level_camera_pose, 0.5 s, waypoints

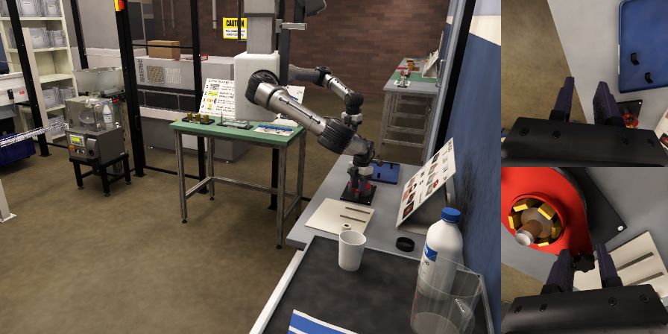R 469 679 1420, 0 100 0, 53 0 -85, 34. L 529 568 1842, 0 100 -1, 69 -1 -72, 30. Camera 746, 0 39 92, 100 -1 0
R617670605500600500553500415034 L632642711500600499569499428030

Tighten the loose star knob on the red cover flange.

R617670605500600500598500520034
